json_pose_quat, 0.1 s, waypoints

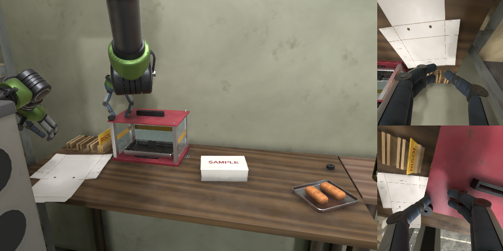R 585 78 186, 0 0 -100, 37 -93 0, 32, tips 0 -26 146, 12 22 147, -12 22 147. L 407 276 148, 45 5 -89, -1 100 5, 15, tips 0 17 145, 12 -15 147, -12 -15 147. Base. Camera -353 -436 488, 92 24 -33, 24 -97 -2
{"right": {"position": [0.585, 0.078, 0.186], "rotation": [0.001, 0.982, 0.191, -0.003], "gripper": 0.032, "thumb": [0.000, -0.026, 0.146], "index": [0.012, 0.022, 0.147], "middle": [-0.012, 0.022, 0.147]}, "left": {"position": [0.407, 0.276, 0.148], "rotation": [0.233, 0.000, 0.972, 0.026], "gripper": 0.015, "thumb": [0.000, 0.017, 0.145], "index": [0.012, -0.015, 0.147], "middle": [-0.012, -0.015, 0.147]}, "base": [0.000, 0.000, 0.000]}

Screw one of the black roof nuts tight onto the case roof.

{"right": {"position": [0.565, 0.064, 0.187], "rotation": [0.001, 0.982, 0.191, -0.001], "gripper": 0.026, "thumb": [0.000, -0.023, 0.144]}, "left": {"position": [0.407, 0.274, 0.149], "rotation": [0.232, 0.002, 0.972, 0.025], "index": [0.012, -0.016, 0.147]}, "base": [0.000, 0.000, -0.001]}
